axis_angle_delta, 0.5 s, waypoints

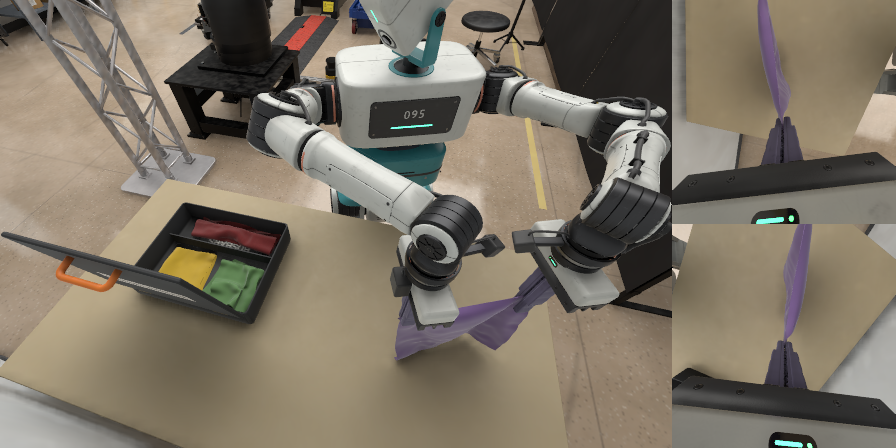R 562 -94 248, 2 0 -100, 100 0 2, 2. L 561 117 250, 2 0 -100, -100 -1 -2, 2. Base. Camera 746 -230 780, -61 4 -79, 10 99 -2

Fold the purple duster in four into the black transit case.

right position: -3.5 -0.1 -3.3; rotation: 0.13 0.99 0.03 1.2; gripper: 0.4
left position: -3.4 0.0 -3.4; rotation: -0.01 0.99 -0.13 1.2; gripper: 0.0
base: 0.0 0.0 0.0
